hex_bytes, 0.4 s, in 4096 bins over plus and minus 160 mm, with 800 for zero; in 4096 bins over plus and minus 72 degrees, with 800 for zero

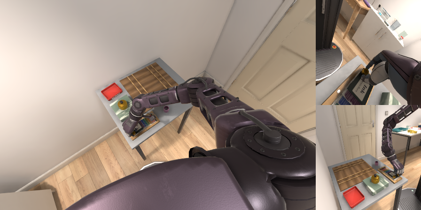R -128 683 219, 1 100 0, -66 1 -75, 10, tips 13 23 104, 13 56 105, 5 36 62, -8 33 55, -18 33 50. Base. Head -22 61. Camera 1508, 0 87 49, 100 0 0

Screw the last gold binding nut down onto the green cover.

7F78118017F17FA748EDD8017E98028017D6801800800800800800800800800800800800800800800
